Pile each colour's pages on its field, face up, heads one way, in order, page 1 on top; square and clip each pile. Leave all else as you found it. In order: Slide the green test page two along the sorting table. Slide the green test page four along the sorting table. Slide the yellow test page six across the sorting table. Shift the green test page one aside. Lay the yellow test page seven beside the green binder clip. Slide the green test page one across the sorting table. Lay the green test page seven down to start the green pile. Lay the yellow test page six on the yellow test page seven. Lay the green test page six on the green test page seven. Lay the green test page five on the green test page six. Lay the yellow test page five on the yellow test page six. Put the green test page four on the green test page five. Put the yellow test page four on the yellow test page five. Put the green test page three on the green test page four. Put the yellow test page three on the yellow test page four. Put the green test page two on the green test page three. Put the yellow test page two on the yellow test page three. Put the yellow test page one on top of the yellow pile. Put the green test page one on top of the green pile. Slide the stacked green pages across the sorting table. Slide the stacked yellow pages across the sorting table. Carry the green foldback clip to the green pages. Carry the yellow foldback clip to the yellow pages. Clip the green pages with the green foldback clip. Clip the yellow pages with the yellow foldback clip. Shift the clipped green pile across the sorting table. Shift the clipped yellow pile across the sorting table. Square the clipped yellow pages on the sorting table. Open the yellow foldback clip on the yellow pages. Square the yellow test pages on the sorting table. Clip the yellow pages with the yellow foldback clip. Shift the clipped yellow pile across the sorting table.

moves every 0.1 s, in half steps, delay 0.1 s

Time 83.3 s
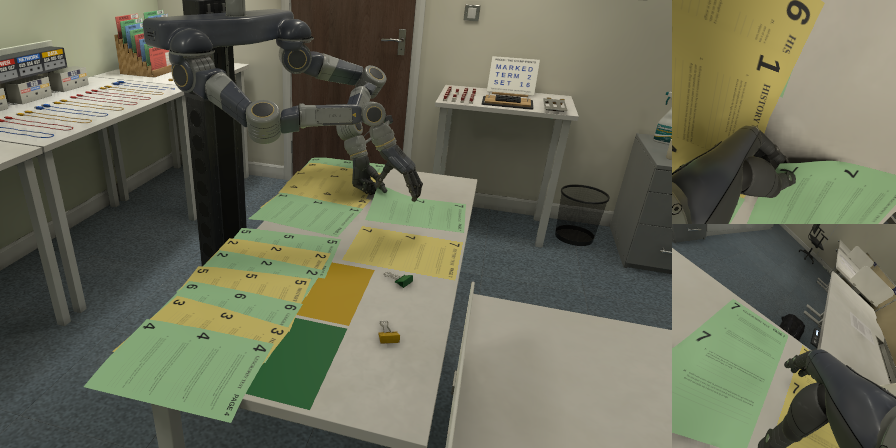C527 R547656617487599505594514468096t515488623i521606624m504606625r487607622l472604602e451605609 L541677661565539435528408473000t516462626i518449626m506455563r490457556l478458551e531607753

hold
hold
R495498498 L496498500
hold
hold
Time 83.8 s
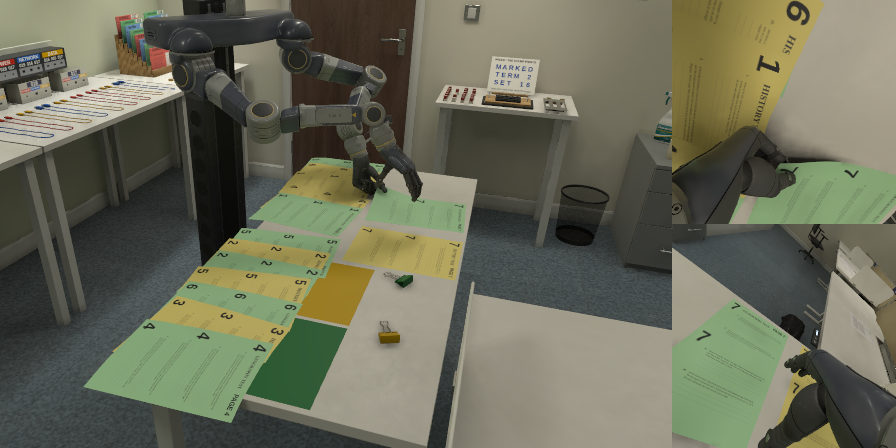C527 R547656617487599505594514468096t515488623i521606624m504606625r487607622l472604602e451605608 L541677661565539435528408473000t516462626i518449626m506455563r490457556l478458551e531607754

hold
L503498499500504500500
L508498497500508500500
L510498498500510500500
L509498500500508500500
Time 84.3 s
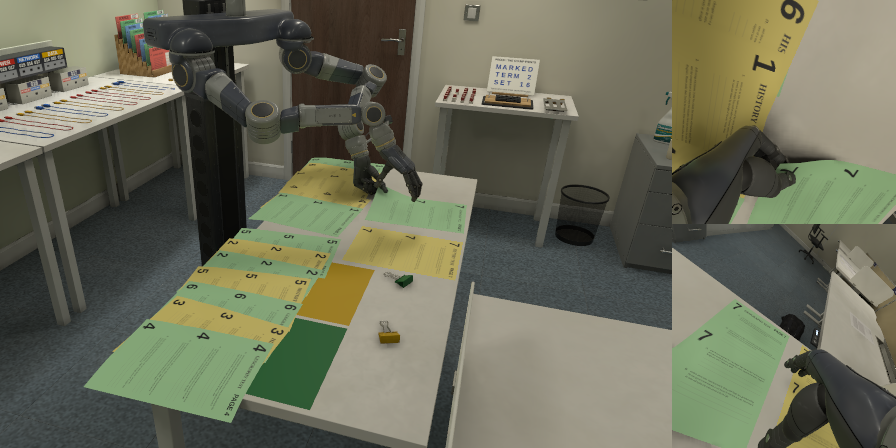C527 R547656617487599505594514468096t515488623i521606624m504606625r487607622l472604602e451605608 L542677661563539433527408472000t516462626i518449626m506455563r490457556l478458551e531606754

L501500503
L491500505500502500500
hold
hold
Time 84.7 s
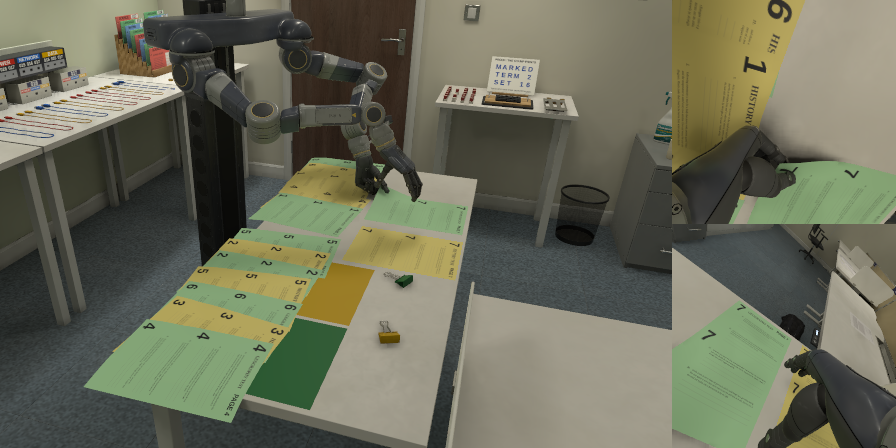C527 R547656617487599505594514468096t515488623i521606624m504606625r487607622l472604602e451605608 L542677661561539431526408471000t516462626i518449626m506455563r490457556l478458551e531604755

hold
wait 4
Lt500488496i500511496r500501501
L497496501t500496498i499501499m500501505r500502503l501501503
Lt500505499i498491500m500500506r500503508l501502507
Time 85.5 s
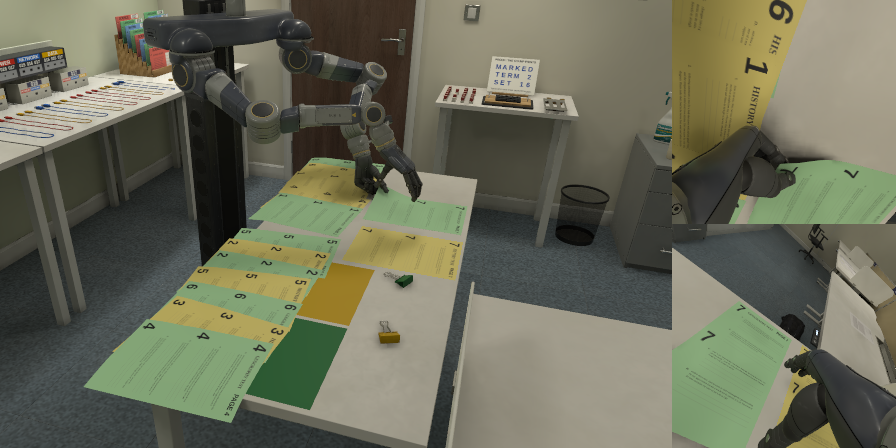C527 R547656617487599505594514468096t515488623i521606624m504606625r487607622l472604602e451605608 L542677661561539431526408471000t515462626i517449626m506455563r490457556l478458551e531604755

L498498499t500508499i498487500m500502508r500501505l500501505
Lt500510499i498486499r500501503l500501503
Lt500506500i499493500m500501505r500500502l500500502
Lt500502500i499494501m500500504
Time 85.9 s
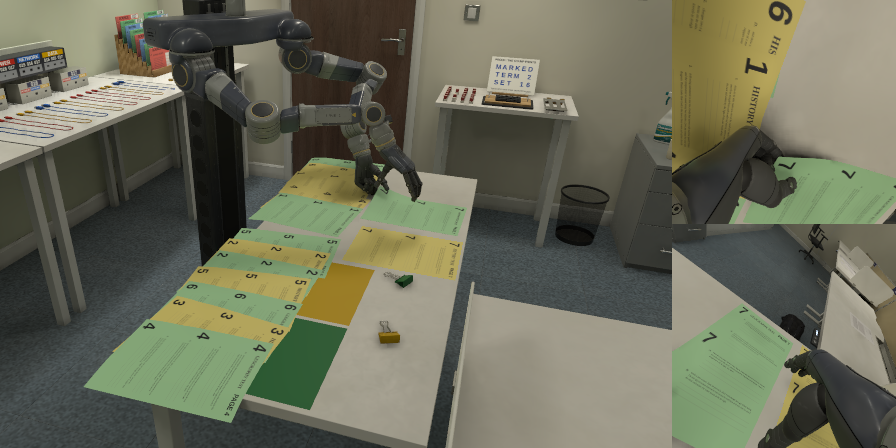C527 R547656617487599505594514468096t515488623i521606624m504606625r487607622l472604602e451605608 L542676661561539431526408471006t515470624i516441624m506458571r490459562l478460557e531604755

Li499493502m500499503r500500502l500500502
L497502501i499493501r500500502
L497500501i499492501m499498502r500500502
L498498499m499497503l501501501
L496498498i499492502
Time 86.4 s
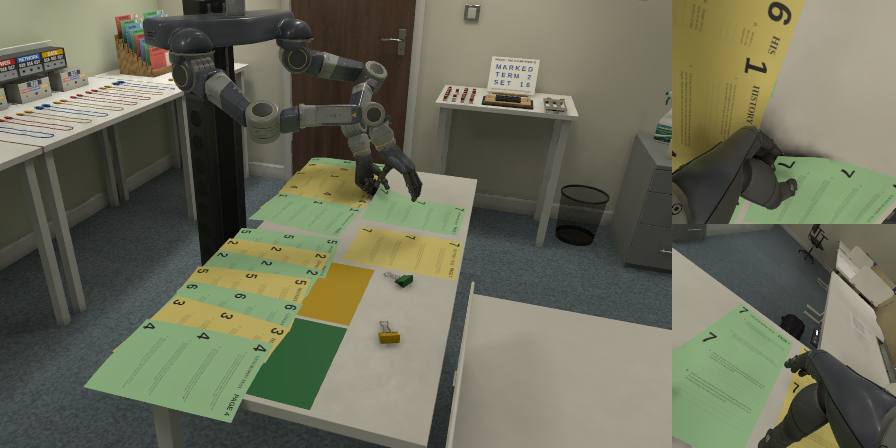C527 R547656617487599505594514468096t515488623i521606624m504606625r487607622l472604602e451605608 L542676661560539431526408471008t515471624i516438625m506458574r490460565l478460559e532603755

L496498500i498493501
L497496501i498494501
L497496501m500500499
Li499497501
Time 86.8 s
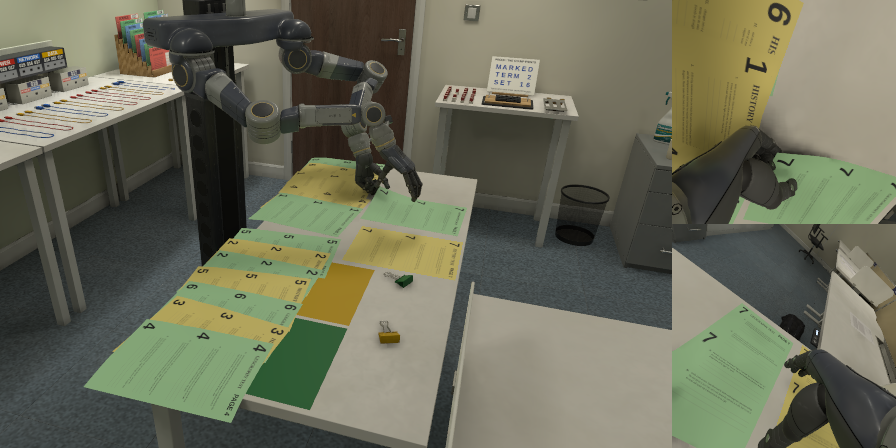C527 R547656617487599505594514468096t515488623i521606624m504606625r487607622l472604602e451605608 L542675661561539431526408471012t515471624i515433626m506455576r490460566l479461560e532603755

L490496509504500502500i499499500
L478492521508500506500m500501499
L474490528511500509500i500503499
L473490532513500510500i501503499
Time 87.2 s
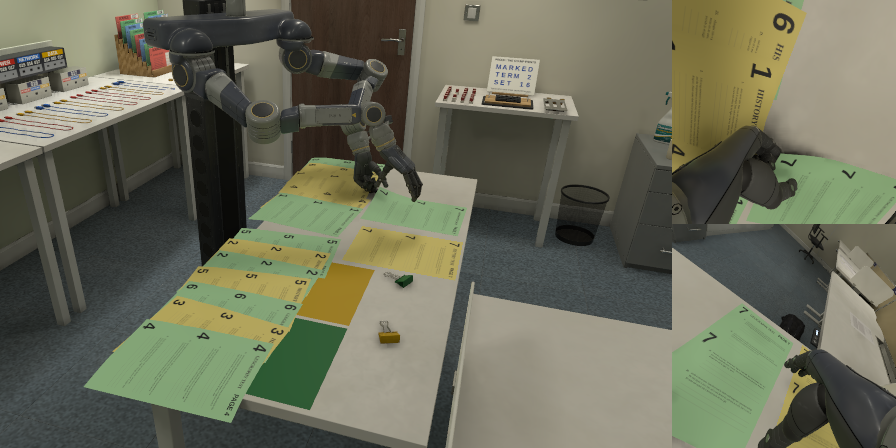C527 R547656617487599505594514468096t515488623i521606624m504606625r487607622l472604602e451605608 L540674663560543432528409468012t515471624i514432626m506456575r490460566l479461560e532601756

L473480532511500509500i501503500
L471462531507500505500
L470448533504500502500
L470440533
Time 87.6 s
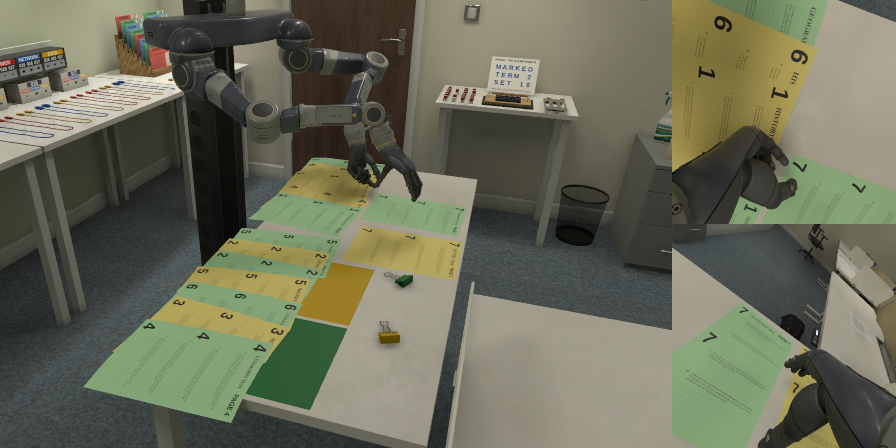C527 R547656617487599505594514468096t515488623i521606624m504606625r487607622l472604602e451605608 L534670671556551435534414461010t515471624i516435626m506456574r490460566l479461560e532594759

L476452524
L488478512
hold
hold
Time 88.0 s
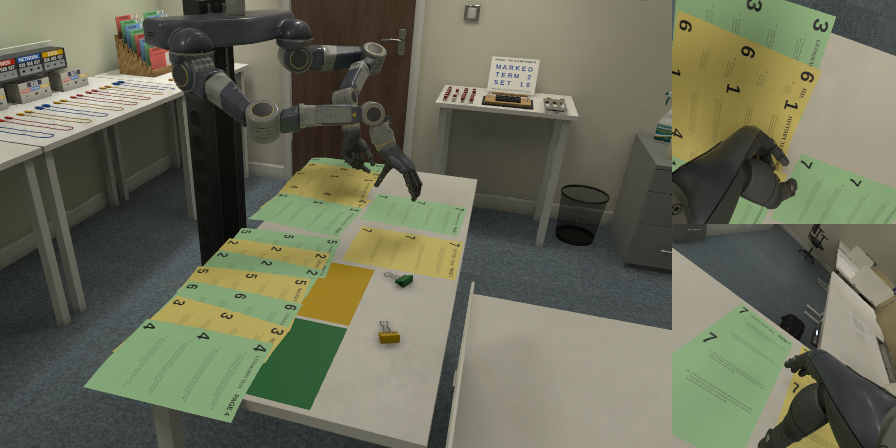C527 R547656617487599505594514468096t515488623i521606624m504606625r487607622l472604602e451605608 L530660676556552436534415461010t515471624i516435626m506456574r490460566l479461560e531588764

hold
hold
R499530526492494492500
R505562548487490485500
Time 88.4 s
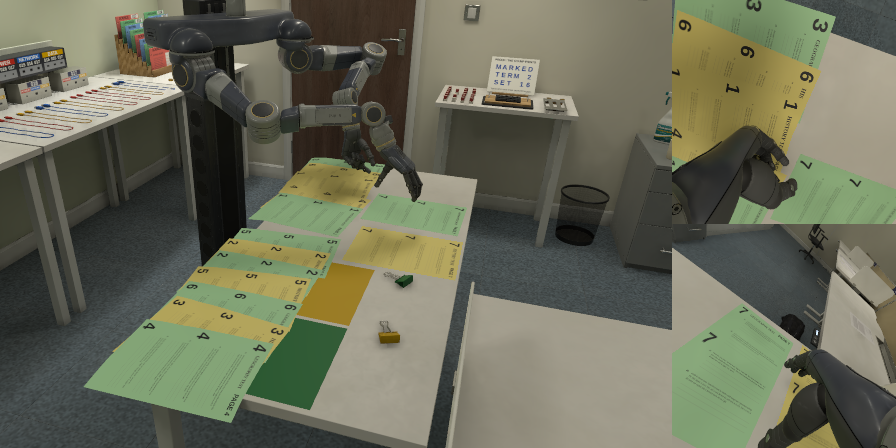C527 R547656617487599505594514468096t515488623i521606624m504606625r487607622l472604602e451605608 L530661676556552436534415461010t515471624i516435626m506456574r490460566l479461560e531588764

R505572553486488483500
R505568544487490485500
R500564529493494490500e499526517
R500556515
